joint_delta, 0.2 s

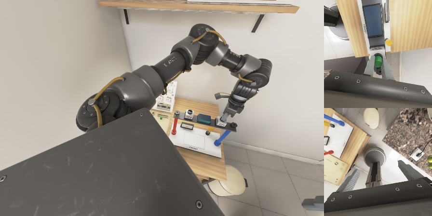R joints 128 27 -92 137 -74 34 -156, 350 -161 536, 0 0 -100, 0 -100 0, 110. L joints 102 19 -115 83 -70 14 86, 587 187 339, 0 0 -100, 93 37 0, 19. Torso joints 921. Base. Head 58 49. Camera 91 66 835, 35 56 -75, 85 -53 0

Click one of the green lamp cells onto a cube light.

R502501501502500501502500 L504502504506496502503481 B500500500 E499500
